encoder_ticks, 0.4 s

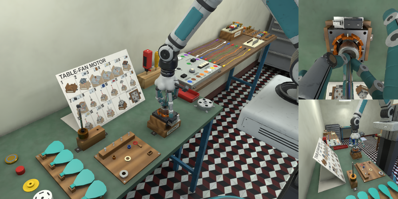R joints -13 36 114 -1 31 -21, 520 106 144, -2 -2 -100, 81 58 -3, 1, tips 0 -9 147, 89 -29 145, 6 7 147, -5 6 147, -89 -29 145. Torso joints 798. Base. Camera 4 819 761, 54 -62 -57, -74 -68 4
1898,2462,3340,2036,2406,1804,1,0,-9,147,89,-29,145,6,7,147,-5,6,147,-89,-29,145,798,0,0,2048

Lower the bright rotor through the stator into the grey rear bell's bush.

1901,2456,3349,2038,2399,1799,18,2,14,131,89,-29,145,-16,-18,119,12,-5,135,-90,-29,145,798,0,0,2048
